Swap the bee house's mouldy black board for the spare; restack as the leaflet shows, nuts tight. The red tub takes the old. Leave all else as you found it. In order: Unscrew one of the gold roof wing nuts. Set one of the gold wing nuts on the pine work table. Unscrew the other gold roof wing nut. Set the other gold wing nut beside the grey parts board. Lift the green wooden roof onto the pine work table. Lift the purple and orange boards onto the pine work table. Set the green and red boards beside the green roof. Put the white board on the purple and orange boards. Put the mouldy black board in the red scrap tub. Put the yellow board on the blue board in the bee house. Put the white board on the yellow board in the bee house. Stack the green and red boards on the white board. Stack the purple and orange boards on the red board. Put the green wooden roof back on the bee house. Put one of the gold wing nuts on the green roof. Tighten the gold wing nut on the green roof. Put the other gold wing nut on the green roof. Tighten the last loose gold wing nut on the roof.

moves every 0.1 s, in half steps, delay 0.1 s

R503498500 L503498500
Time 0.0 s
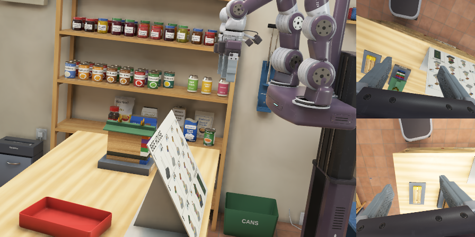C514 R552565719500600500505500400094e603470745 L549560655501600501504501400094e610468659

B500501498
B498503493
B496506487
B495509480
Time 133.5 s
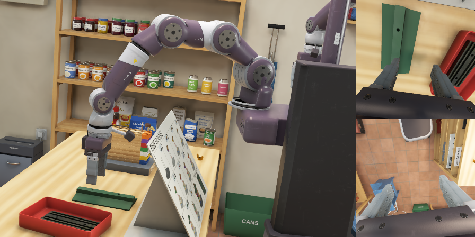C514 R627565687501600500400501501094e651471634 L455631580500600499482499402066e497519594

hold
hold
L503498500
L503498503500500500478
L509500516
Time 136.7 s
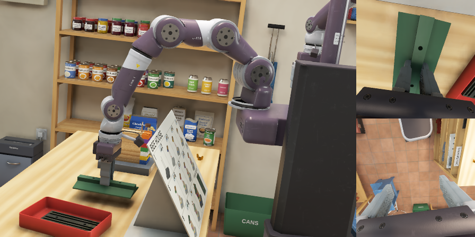C514 R627565687501600500400501501094e651471634 L461634592499600500482499402021e498515602

L509434570
L511438587
L512438600501500499500
L513436607
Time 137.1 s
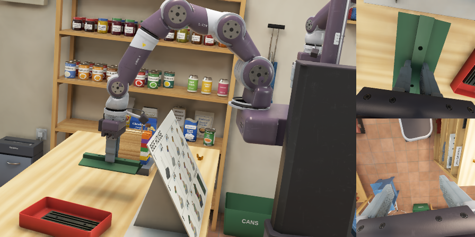C514 R627565687501600500400501501094e651471634 L463621607499600499482499402021e502503613

L514434608
L514434608
L514434608
L513436610503498500500
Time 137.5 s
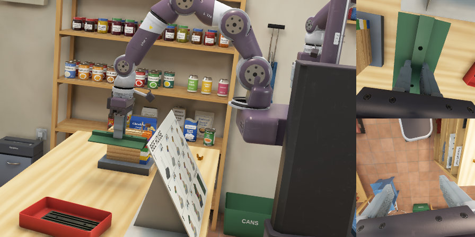C514 R627565687501600500400501501094e651471634 L465608629499600499482499402021e510494625

L513448613
L515462615
L515480613
L513494607
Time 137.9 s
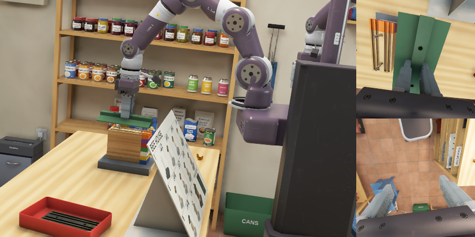C514 R627565687501600500400501501094e651471634 L468598652499600499483499402021e515491637

L510504585
L508506563
L505514538
L503520519
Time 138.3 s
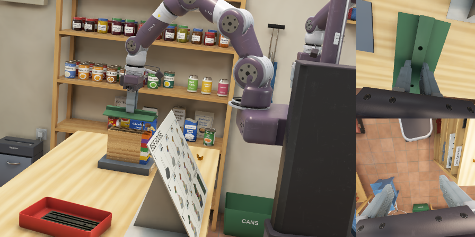C514 R627565687501600500400501501094e651471634 L469600669500600500483499402021e514494644

L503514506
L503504500
hold
hold
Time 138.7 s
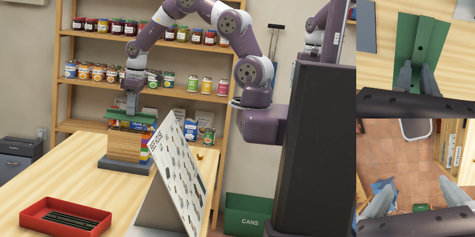C514 R627565687501600500400501501094e651471634 L470603670500600500483500402021e514496645

hold
hold
L502496496
hold
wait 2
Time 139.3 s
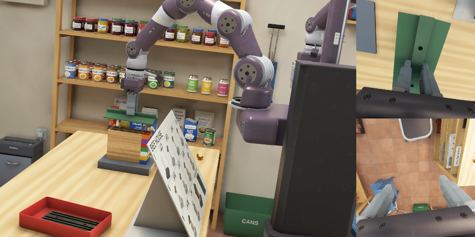C514 R627565687501600500400501501094e651471634 L469602670500600500483500402021e514496645

L503498497
L506500497
L506504497499498499500
L503506497
L501508499500500500500
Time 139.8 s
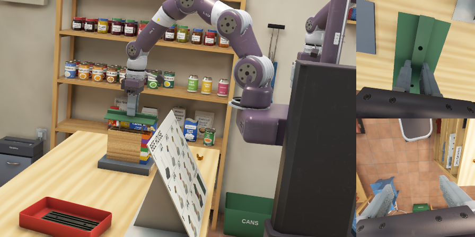C514 R627565687500600500400500501094e651471634 L470604670500600499483499401021e513497646

L501508499
L503510497
L503510497
L503508497
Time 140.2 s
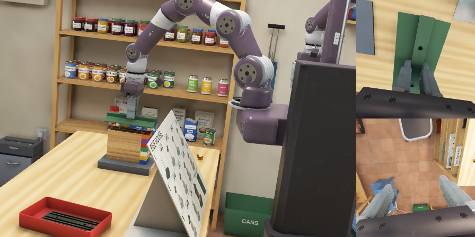C514 R627565687501600500400501501094e651471634 L470606670500600500483500401021e512498646

L501508499
L501508499
L501498499
hold
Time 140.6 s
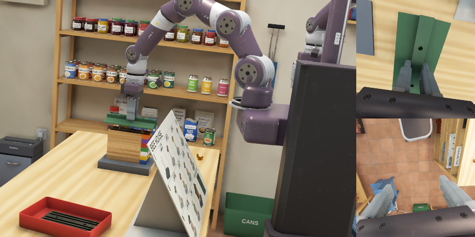C514 R627565687500600500400500501094e651471634 L470607670500600500483500401021e512499646

hold
hold
hold
hold
L500498497
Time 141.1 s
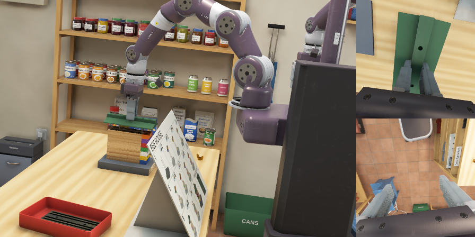C514 R627565687501600500400501501094e651471634 L470607670500600500483500401021e512498646

L499498496
L503498494
L506498495
L507498499
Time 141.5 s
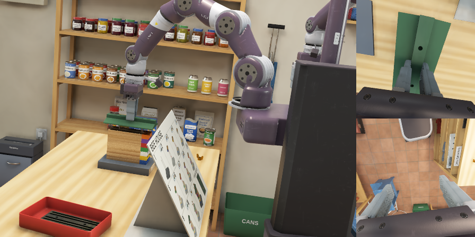C514 R627565687501600500400501501094e651471634 L470607670500600500483500401021e512498646

L506496500
L503496500
L500496500
L499496499
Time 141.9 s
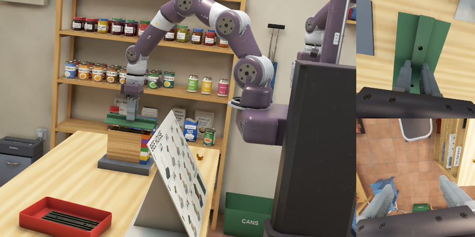C514 R627565687501600500400501501094e651471634 L470607670500600500483500401021e512499646

L500496494
L502498496
L504498499
L504498499500500500500
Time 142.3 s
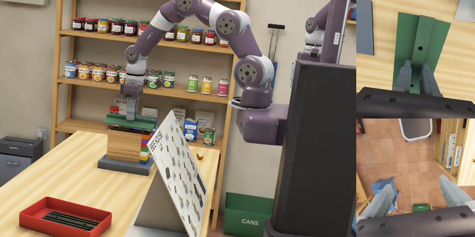C514 R627565687501600500400501501094e651471634 L470607670500600500483500401021e512499646

L503498497
hold
hold
hold
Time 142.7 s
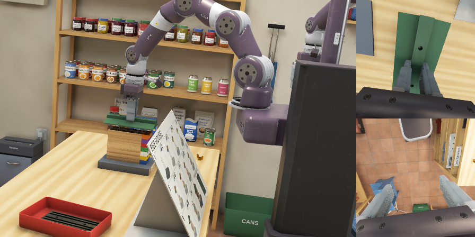C514 R627565687501600500400501501094e651471634 L470607670500600500483500401021e512499646

L501500499
L503502497
L503502497
hold
hold
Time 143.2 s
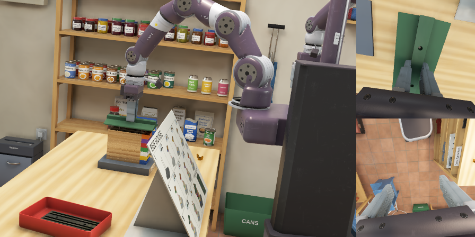C514 R627565687501600500400501501094e651471634 L470608670500600500483500401021e512499646

hold
L501510499
L501522499
L501526499
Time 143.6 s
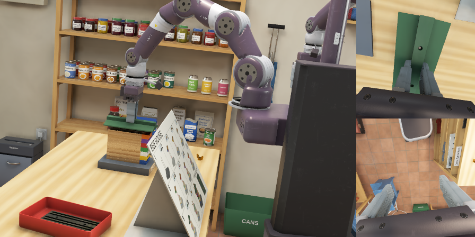C514 R627565687500600500400500501094e651471634 L470611670500600500483500401021e511501647

L501520499
L503510497
hold
hold
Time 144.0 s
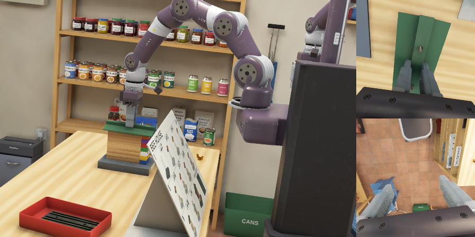C514 R627565687500600500400500501094e651471634 L470614670500600500483500401021e510503647

L504500499
L501498499
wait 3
L501498499500500500529
hold
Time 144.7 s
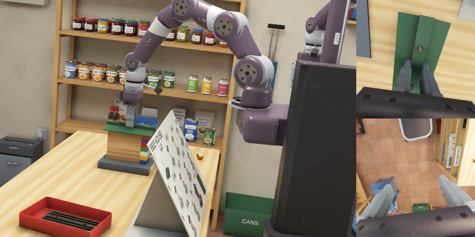C514 R627565687500600500400500501094e651471634 L470614670500600500483500401022e510503647

hold
hold
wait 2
L503496497
L503484497
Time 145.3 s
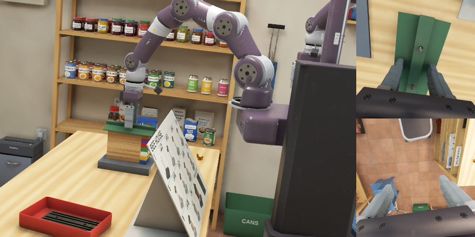C514 R627565687501600500400501501094e651471634 L470613670500600500483500401050e510503647

L504468499501500501500
L508452503
L517444507
L529452517
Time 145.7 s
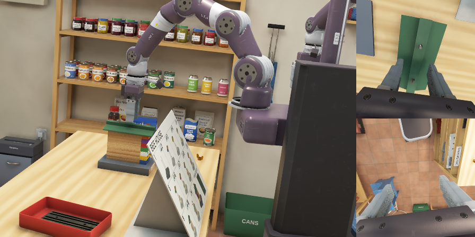C514 R627565687501600500400501501094e651471634 L471605671499600500483500401050e514497646

L545472529
L563490543
L578498554
L586504560500498500500
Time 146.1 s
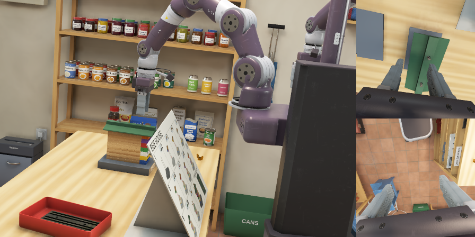C514 R627565687501600500400501501094e651471634 L483602679499600500483500401050e521493650

L587512561501492499500
L583530557501482499500
L577548552501470499500
L570568548501458499500
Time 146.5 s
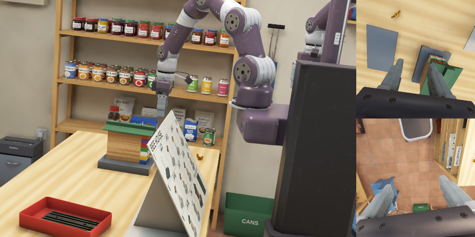C514 R627565687501600500400501501094e651471634 L500608691499600499495499400050e528495659

L564582547503448497500
L564592544503442497500
L564594544503440500500
L562588541503444500500
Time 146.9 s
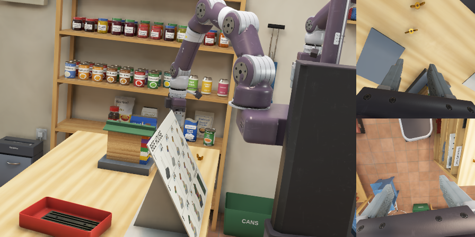C514 R627565687501600500400501501094e651471634 L513626701500600499534499406050e531508671

L555576537503450500500
L541558528503462500500
L527540518503474500500
L515520508503486500500
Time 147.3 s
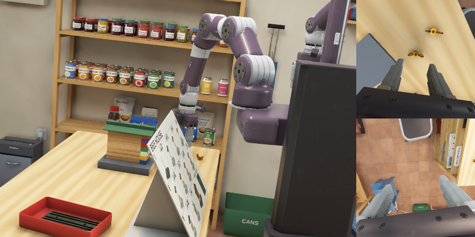C514 R627565687500600500400500501094e651471634 L522639707500600499559499419050e535518679

hold
hold
L501498499
L501500499
L500514500
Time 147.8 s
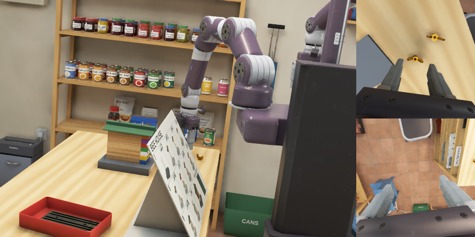C514 R627565687500600500400500501094e651471634 L522640707500600500561500421050e535519680

L500530500501498501500
L500538500
L501536499
L502532496
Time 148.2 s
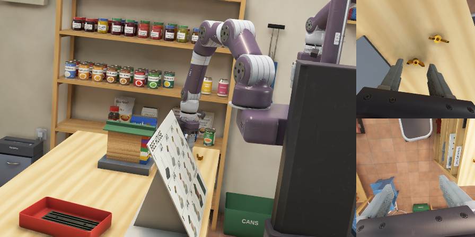C514 R627565687500600500400500501094e651471634 L522647707500600500562500421050e534526681

L502526496
L501516499
hold
hold
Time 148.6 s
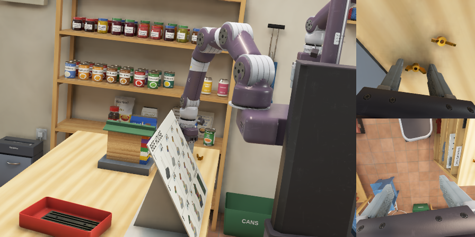C514 R627565687500600500400500501094e651471634 L522652707499600500562500421050e534529682

hold
L501496499501500499480
hold
hold
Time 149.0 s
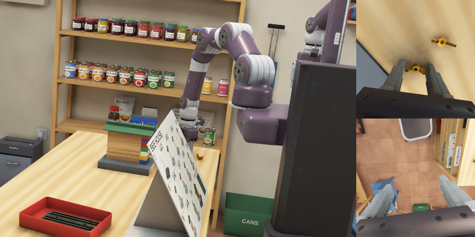C514 R627565687500600500400500501094e651471634 L522652707500600501562500421039e534529682

hold
hold
L503494497
L503478497
L500458497
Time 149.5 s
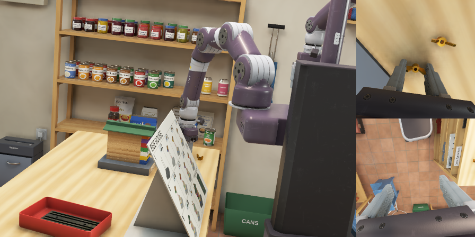C514 R627565687501600500400501501094e651471634 L522650707500600501562501421039e534528682

L499432496
L493414493
L480406483497500500500
L463408474
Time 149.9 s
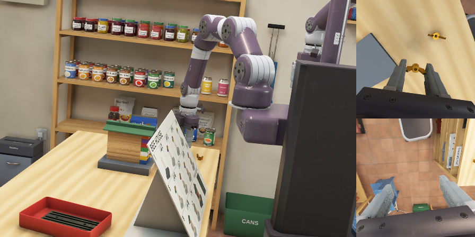C514 R627565687501600500400501501094e651471634 L520634706500600501562501421039e534514677

L447412465
L433412458
L427410455
L427410452
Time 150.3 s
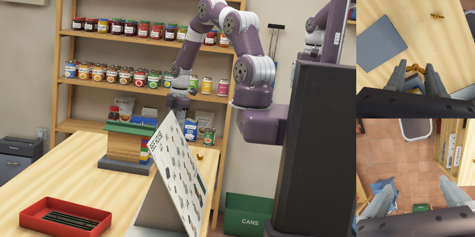C514 R627565687500600500400500501094e651471634 L507616699500600501561500421039e530500666

L429414454
L429422454
L425440452
L416460449499498501500
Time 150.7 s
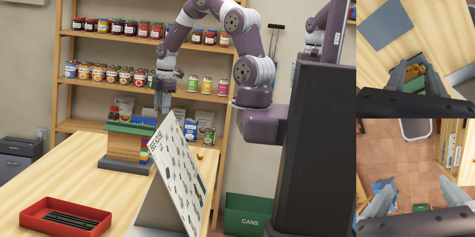C514 R627565687500600500400500501094e651471634 L492600690501600501561500421039e526492655

L408480446
L401494441
L403502440
L409502444
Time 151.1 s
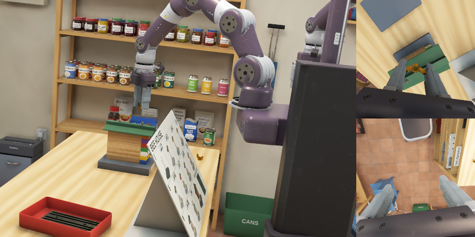C514 R627565687500600500400500501094e651471634 L472599679501600501562500422039e516496649

L429502454
L447506465
L469514477499500501500
L485520489
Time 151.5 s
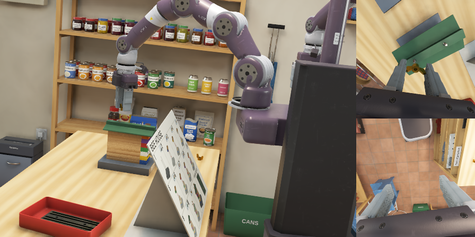C514 R627565687500600500400500501094e651471634 L460601672501600500562500422039e509500646

L493514495
L500506497
hold
hold
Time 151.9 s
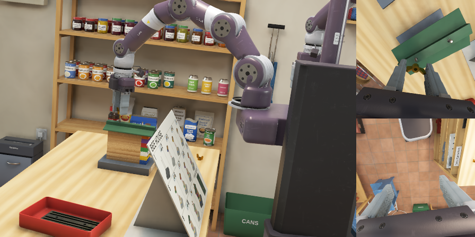C514 R627565687501600500400501501094e651471634 L459603671500600500562500422039e508502646

hold
L504500502
L506504503
L507506502
L506508500
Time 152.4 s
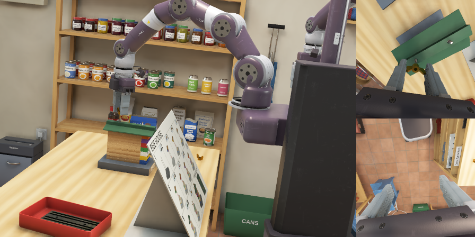C514 R627565687501600500400501501094e651471634 L459604672500600500562500422039e508502646

L504508499
L503508497
L503508497
L501508499
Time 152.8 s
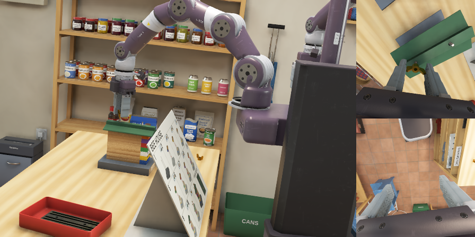C514 R627565687501600500400501501094e651471634 L460606672500600500562500422039e507504647

L501508499
L501508499
L501508499
L501508499
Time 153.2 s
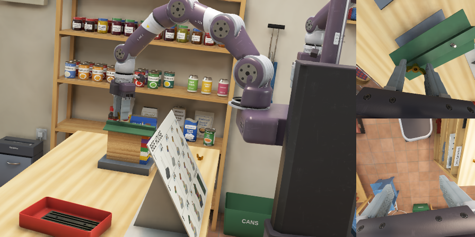C514 R627565687501600500400501501094e651471634 L460608672501600500562500422039e507505647

L503506497
hold
hold
hold
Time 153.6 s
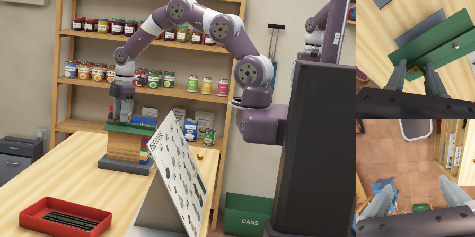C514 R627565687501600500400501501094e651471634 L460609672500600500562500422039e506506647

L501498499500500500512
hold
hold
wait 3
L496494493
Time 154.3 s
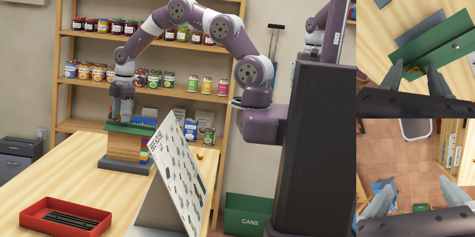C514 R627565687501600500400501501094e651471634 L460610672501600500562500422051e506506647

L484488482
L480484472501500501500
L493488466
L515492478
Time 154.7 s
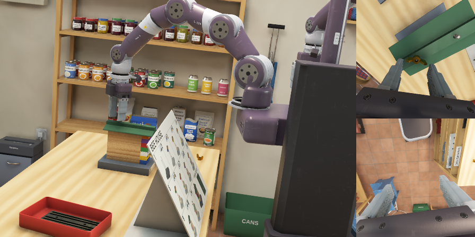C514 R627565687501600500400501501094e651471634 L457608667500600500562500422051e505505644

L532494509
L545496532
L555498534
L556500514
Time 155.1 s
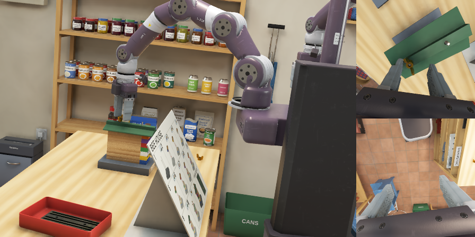C514 R627565687501600500400501501094e651471634 L464607671500600500562500422051e510501647

L548500481
L528498456
L497498446
L469498450
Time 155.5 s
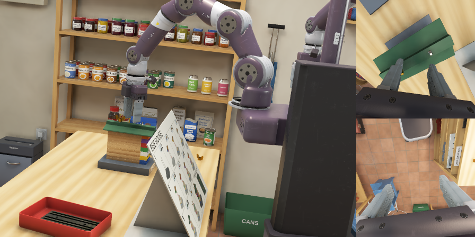C514 R627565687501600500400501501094e651471634 L470607665500600500562501421051e512498643

L451498461
L449498482
L454498515
L474498540
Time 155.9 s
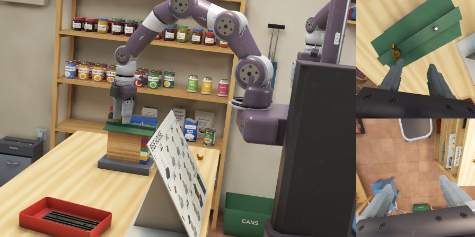C514 R627565687500600500400500501094e651471634 L460607662501600500562500421050e507502641

L505498550
L532498547
L549498539
L556498520
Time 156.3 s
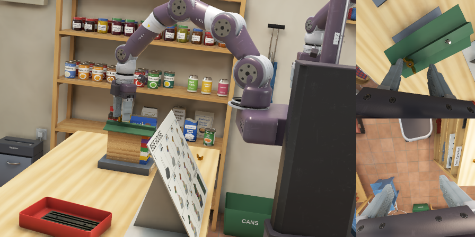C514 R627565687501600500400501501094e651471634 L464608671500600500562500422051e509502647

L552496489
L535498461
L503498446
L476500446
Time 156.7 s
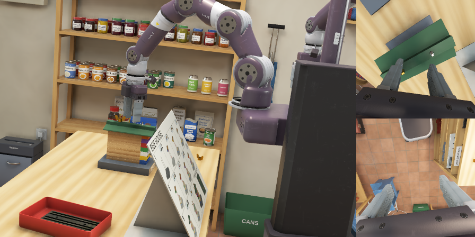C514 R627565687501600500400501501094e651471634 L470607666499600501562501421051e512498644

L457498455
L450498475
L452498506
L469498534
